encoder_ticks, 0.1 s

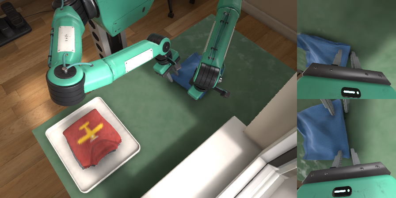R joints 103 34 -110 128 -106 62 96, 467 -57 19, 25 22 -94, 7 -98 -21, 28. L joints 100 0 -110 70 111 -90 -110, 596 -49 18, -18 19 -97, 7 -98 -21, 29. Torso joints 470. Base. Camera 834 -524 846, -38 32 -87, 69 72 -3
3220,2434,800,3507,840,2757,3141,28,3181,2050,801,2842,3311,1028,799,29,470,0,0,2048

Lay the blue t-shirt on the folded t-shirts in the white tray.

3219,2429,801,3504,840,2757,3144,24,3178,2053,800,2844,3309,1030,798,24,469,0,0,2048
